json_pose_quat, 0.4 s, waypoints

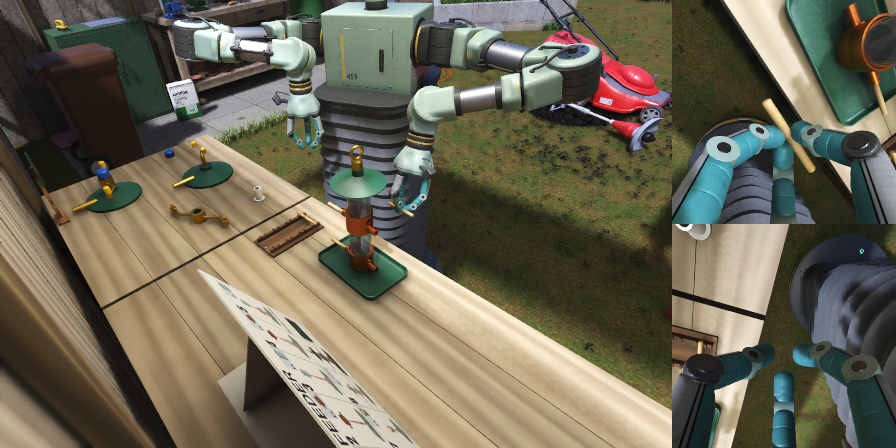R 298 -97 160, 0 0 -100, -84 54 0, 18, tips 0 -17 147, 15 9 147, -14 8 146. L 407 237 97, 31 -9 -95, 87 -36 32, 4, tips 0 15 147, 6 -4 146, -6 -4 146. Base. Camera 1158 498 663, -68 -41 -61, -47 88 -7
{"right": {"position": [0.298, -0.097, 0.160], "rotation": [0.001, -0.477, 0.879, 0.000], "gripper": 0.018, "thumb": [0.000, -0.017, 0.147], "index": [0.015, 0.009, 0.147], "middle": [-0.014, 0.008, 0.146]}, "left": {"position": [0.407, 0.237, 0.097], "rotation": [0.126, 0.818, 0.551, 0.107], "gripper": 0.004, "thumb": [0.000, 0.015, 0.147], "index": [0.006, -0.004, 0.146], "middle": [-0.006, -0.004, 0.146]}, "base": [0.000, 0.000, 0.000]}

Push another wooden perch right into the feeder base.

{"right": {"index": [0.014, 0.009, 0.147]}, "left": {"position": [0.488, 0.316, 0.070], "rotation": [0.173, 0.813, 0.537, 0.147], "gripper": 0.000, "thumb": [0.000, 0.006, 0.142], "index": [-0.004, 0.002, 0.140], "middle": [0.003, 0.002, 0.139]}}
